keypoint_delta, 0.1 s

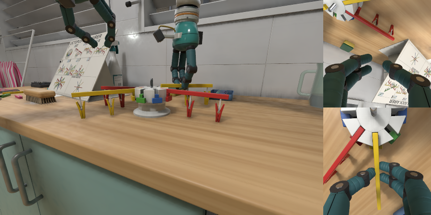R 60 36 410, -1 100 2, -31 -2 95, 3, tips 0 -10 145, 12 10 147, -12 10 147. L -153 -72 395, 10 72 68, -98 18 -4, 18, tips 0 18 145, 12 -17 146, -12 -17 147. Base. Head 0 14. Camera 1001, 0 25 97, 100 0 0

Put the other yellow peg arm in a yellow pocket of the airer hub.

R500508500499500504501500496t500509496i500492497m500492496 L500500500496501500505499500t500499500i500501500m500500500 B500500500
